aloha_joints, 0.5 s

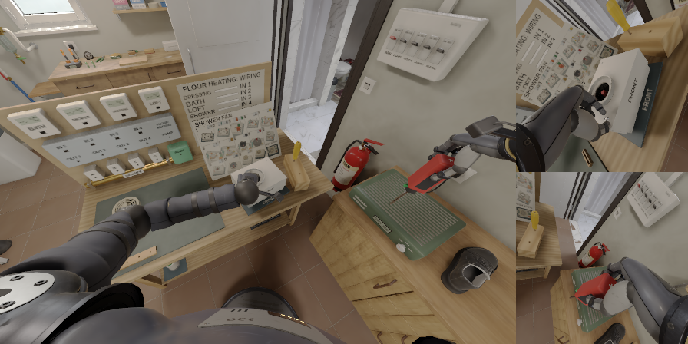R joints 84 88 -70 121 72 -75 43, 469 -400 389, 0 0 -100, 99 -15 0, 35, tips 27 22 124, 20 73 126, 3 71 125, -13 63 121, -28 67 109. L joints 40 28 -69 108 4 -88 65, 515 100 117, 9 17 -98, -100 0 -10, 6, tips 15 -32 124, 16 -62 125, 6 -44 71, -9 -40 63, -21 -39 57. Torso joints 810. Base. Head 8 50. Camera 127 10 717, 64 9 -77, 14 -99 0
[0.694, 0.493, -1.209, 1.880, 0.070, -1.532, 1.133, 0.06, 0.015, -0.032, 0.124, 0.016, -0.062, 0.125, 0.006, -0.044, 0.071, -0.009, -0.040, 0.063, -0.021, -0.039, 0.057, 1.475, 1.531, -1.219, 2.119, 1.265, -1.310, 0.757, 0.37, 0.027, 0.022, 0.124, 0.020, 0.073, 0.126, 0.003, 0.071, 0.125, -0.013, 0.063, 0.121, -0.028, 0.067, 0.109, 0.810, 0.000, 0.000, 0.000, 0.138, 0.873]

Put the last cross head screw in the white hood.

[0.620, 0.674, -1.175, 2.090, 0.074, -1.615, 1.211, 0.07, 0.015, -0.031, 0.124, 0.015, -0.063, 0.125, 0.006, -0.044, 0.073, -0.009, -0.040, 0.065, -0.021, -0.039, 0.058, 1.476, 1.531, -1.217, 2.120, 1.267, -1.313, 0.758, 0.21, 0.025, 0.038, 0.121, 0.020, 0.061, 0.124, 0.003, 0.068, 0.124, -0.012, 0.062, 0.120, -0.028, 0.067, 0.109, 0.810, 0.000, 0.000, 0.000, 0.137, 0.873]
